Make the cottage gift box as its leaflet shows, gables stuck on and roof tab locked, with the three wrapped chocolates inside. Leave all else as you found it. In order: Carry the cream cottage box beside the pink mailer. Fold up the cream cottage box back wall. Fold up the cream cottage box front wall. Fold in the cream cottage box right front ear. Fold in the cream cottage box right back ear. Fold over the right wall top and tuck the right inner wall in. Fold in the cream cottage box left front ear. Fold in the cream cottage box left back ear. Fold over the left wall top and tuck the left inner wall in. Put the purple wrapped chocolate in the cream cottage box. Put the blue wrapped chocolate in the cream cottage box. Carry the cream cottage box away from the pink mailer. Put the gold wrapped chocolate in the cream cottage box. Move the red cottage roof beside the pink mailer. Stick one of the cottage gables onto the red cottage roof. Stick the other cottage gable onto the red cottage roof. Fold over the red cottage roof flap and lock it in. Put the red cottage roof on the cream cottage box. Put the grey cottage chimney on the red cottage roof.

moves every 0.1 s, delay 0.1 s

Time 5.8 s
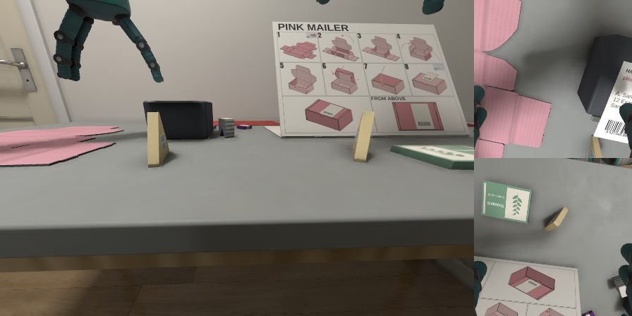C519 R545470313500600499402500480126t500425646i512574647m488574647e614431293 L444487341500600500598500521126t500575645i512426647m488426647e395440284 E487518

hold
R500498500 L500498500
R500493500e499500504 L500493500e500500501
R500487499e499497506 L500486500e500497502
R500482499e499491505 L500480500501500500500e501491501
R500476500501500500500e498488505 L500476500e502487500
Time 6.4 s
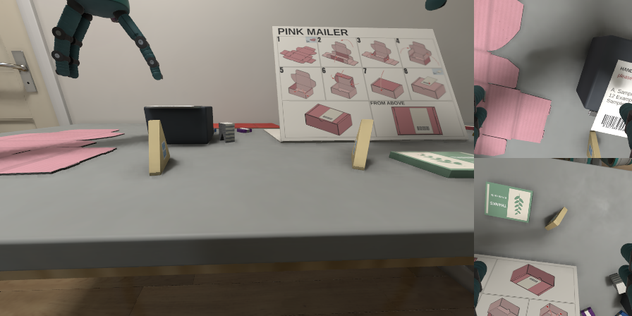C519 R545469312500600500402500479126t500425646i512574647m488574647e614434294 L444485340500600501598500521126t500575645i512426647m488426647e395443284 E487518

R500473500e497486505 L500473499e504484500
R500476500e498484502 L500475500e504482500
R500481499e499484500 L500480500e503483499
R500482500e500485500 L500482500e502484499
R500480500e499484500 L500480500501500501500e503482498
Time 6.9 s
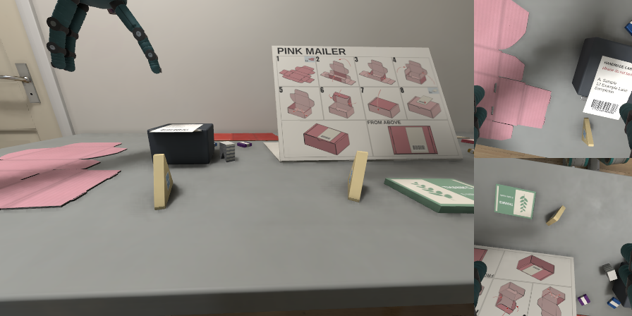C519 R546467311500600501402501479126t500425646i512574647m488574647e613437295 L444483339500600501598500521126t500575645i512426647m488426647e397445283 E487518

R500480499e499484500 L500479500e503481497
R500482499501500500500e500484499 L500482499e503482497
R500480500e500482498 L500480500e503480496
R500480500e500481497 L500479500e504479496
R500482500e500482497 L500481500e504480496
